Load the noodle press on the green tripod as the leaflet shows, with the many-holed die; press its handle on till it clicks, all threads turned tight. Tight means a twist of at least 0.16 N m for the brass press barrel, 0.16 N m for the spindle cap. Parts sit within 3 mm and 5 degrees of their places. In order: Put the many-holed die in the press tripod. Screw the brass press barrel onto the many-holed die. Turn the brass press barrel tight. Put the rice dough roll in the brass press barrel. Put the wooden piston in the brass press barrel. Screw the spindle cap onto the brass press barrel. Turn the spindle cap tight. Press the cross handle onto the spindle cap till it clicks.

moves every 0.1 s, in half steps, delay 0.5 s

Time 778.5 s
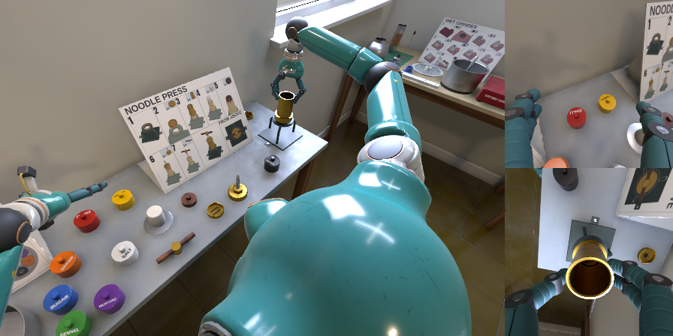C547 R537624459500600500417500556050t500467645i512533646m488534646e593580413 L396623340477560577596500529126t500575645i512426647m488426647e416617227

R499502504502592501500
R501502504502590501500
R501502502502590501500
R501502502502592501500
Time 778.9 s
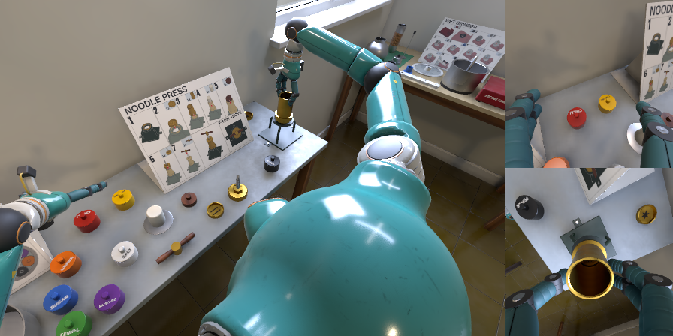C547 R537624459500600500470500595050t500467645i512533646m488534646e593581413 L396623340477560577596500529126t500575645i512426647m488426647e416617227

R501502502502592501500
R502502501501590498500
R502500501501590498500
R500500500502590501500
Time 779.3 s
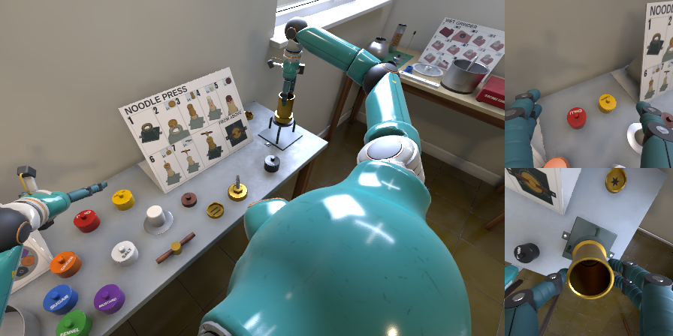C547 R537624460500600500537500593050t500467645i512533646m488534646e593582413 L396623340477560577596500529126t500575645i512426647m488426647e416617227

R501500498502590501500
R501500498502590501500
R501500498501578498500
R501500498501542498500
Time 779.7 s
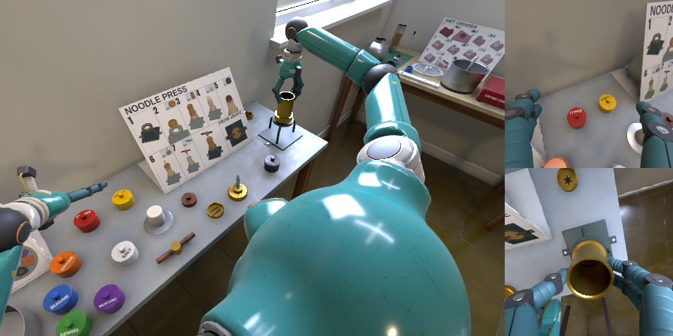C547 R537624460500600500587500549050t500467645i512533646m488534646e593582413 L396623340477560577596500529126t500575645i512426647m488426647e416617227

R499500498500512500500
hold
hold
R500498500500500500500
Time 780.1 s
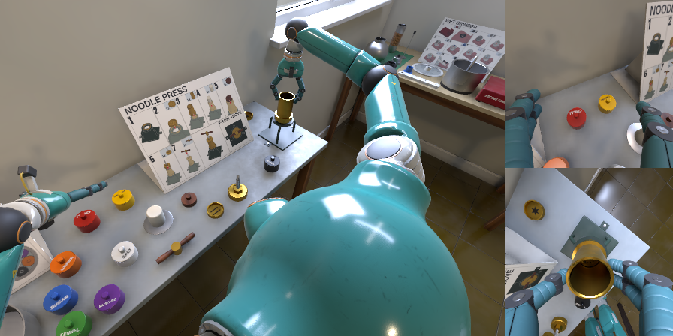C547 R537624460499600500599501484050t500467645i512533646m488534646e593583413 L396623340477560577596500529126t500575645i512426647m488426647e416617227

hold
hold
Rt500535487
R501500498t500525493i500480495m500479495
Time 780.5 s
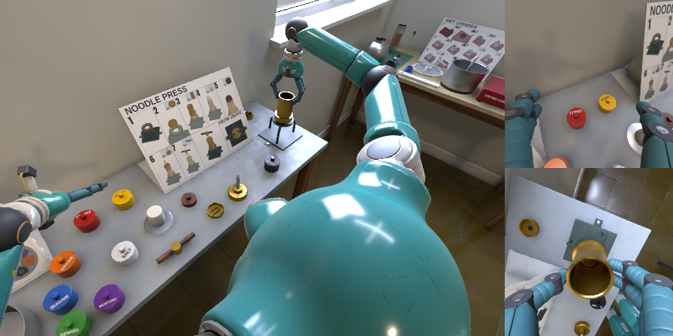C547 R537624460500600501594501465050t500467645i512533646m488534646e593583413 L396623340477560577596500529126t500575645i512426647m488426647e416617227

R499502498500502500500t500508499i500494499m500494499
R499502498498504499500t500499500i500501500m500501500
R499502498498504499500t500498500i500502500m500502500
R499504498501494498500t500497500i500503500m500503500
R499502498501452498500t500496500i500504500m500504500
R500500500498412499500t500495500i500504500m500504500
R500500500498394499500m500502500
R500500500498390499500t500498500
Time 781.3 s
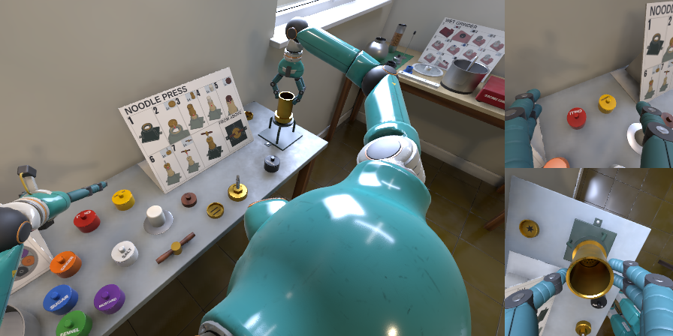C547 R537624460499600500593501463053t500465645i512535646m488536646e593583413 L396623340476560577596500529126t500575645i512426647m488426647e416617227

R500500500500388500500
R500500500500388500500
R502500501499390498500
R499500502499390498500e501494498
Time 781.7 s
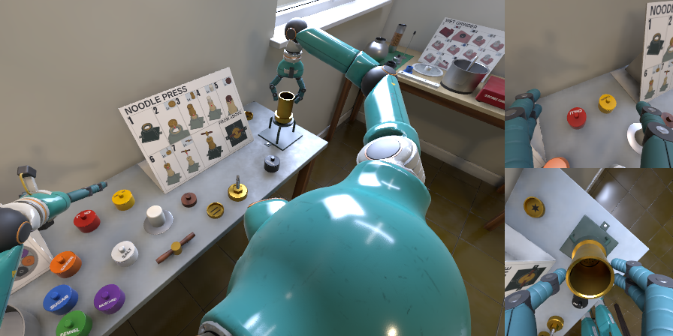C547 R537625460500600500600500506062t500460645i512539646m488539646e593583413 L396623340477560577596500529126t500575645i512426647m488426647e416617227

R499500502498390499500
R500498500498390499500
R501500498498390499500
R500500500498388499500
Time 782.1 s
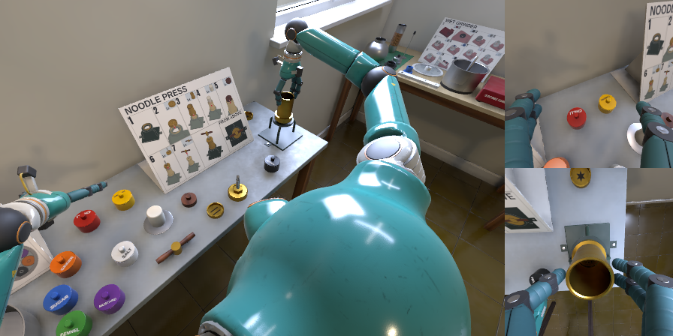C547 R537625460500600500563500578063t500459645i512539646m488540646e593584413 L396623340477560577596500529126t500575645i512426647m488426647e416617227

R500500500498388499500
R500500500500390500500
R500500500500390500500
R500500500498390499500e500494500
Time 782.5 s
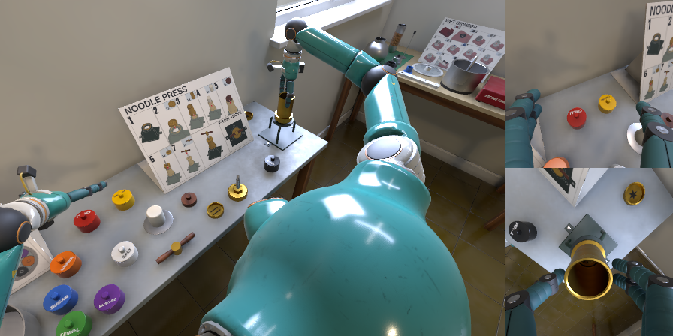C547 R537625460500600500486500599063t500459645i512540646m488540646e592583413 L396623340477560577596500529126t500575645i512426647m488426647e416617227

R500500500499390498500
R500500500500388500500
R500500500498390499500
R500500500499390498500
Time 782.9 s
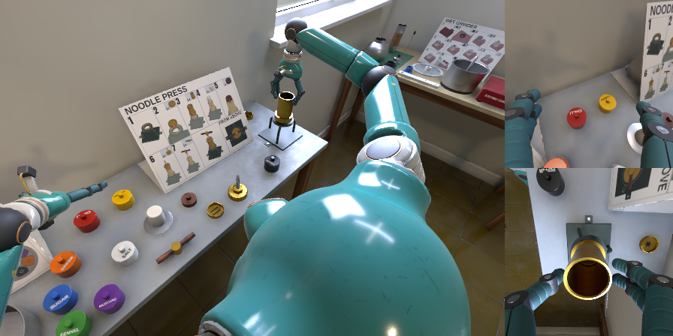C547 R537625460500600500417500556063t500459645i512540646m488540646e593583413 L396623340477560577596500529126t500575645i512426647m488426647e416617227

R500500500498390499500
R500500500498388499500
R500500500500388500500
R500500500500390500500e502494499
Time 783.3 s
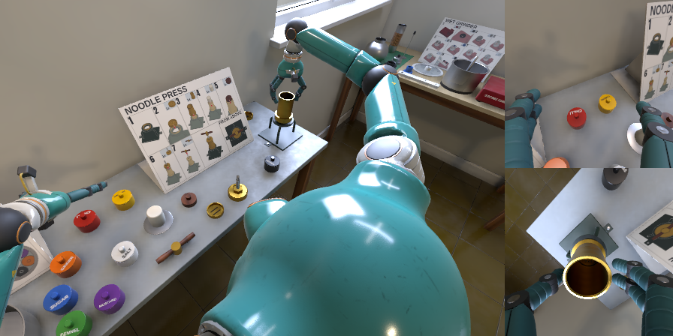C547 R537625460499600500403500477063t500459645i512540646m488540646e593583413 L396623340477560577596500529126t500575645i512426647m488426647e416617227

R500500500499390498500
R500500500499390498500
R498502499498390499500
R500500500500400500500
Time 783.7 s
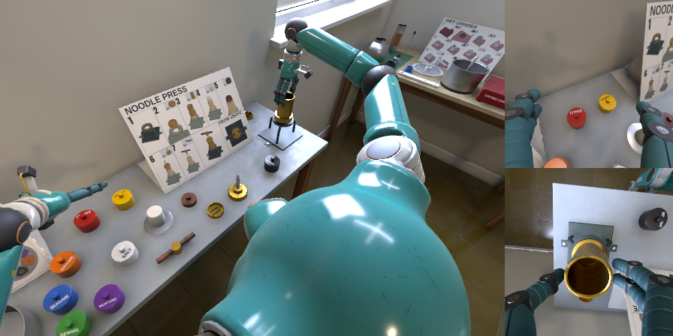C547 R537625460500600500451500413063t500459645i512540646m488540646e593583413 L396623340477560577596500529126t500575645i512426647m488426647e416617227

R500500500500440500500
R500500500500480500500
hold
R500500500500500500500
